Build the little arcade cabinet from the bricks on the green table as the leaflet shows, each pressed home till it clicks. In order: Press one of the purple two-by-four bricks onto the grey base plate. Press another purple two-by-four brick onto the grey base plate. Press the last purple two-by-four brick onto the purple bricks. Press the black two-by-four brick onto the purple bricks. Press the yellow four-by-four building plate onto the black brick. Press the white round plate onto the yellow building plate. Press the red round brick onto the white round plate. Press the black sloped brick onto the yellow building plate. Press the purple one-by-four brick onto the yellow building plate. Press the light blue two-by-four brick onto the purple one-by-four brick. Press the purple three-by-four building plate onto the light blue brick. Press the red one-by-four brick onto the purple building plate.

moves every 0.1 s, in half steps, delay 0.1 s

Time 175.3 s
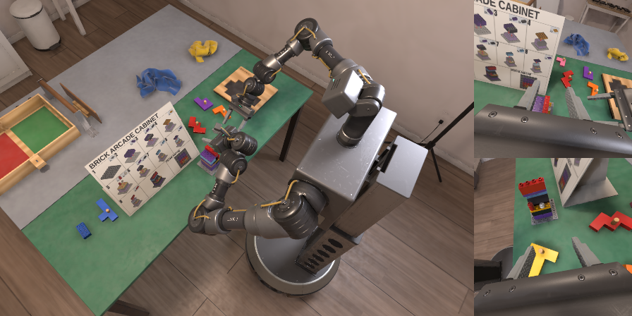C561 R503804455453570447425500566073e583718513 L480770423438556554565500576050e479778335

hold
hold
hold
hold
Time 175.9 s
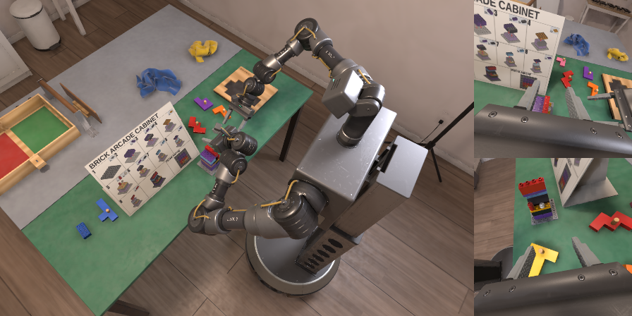C561 R503804455453570447425500566073e583718513 L480770423437556554565500576050e479778335

done
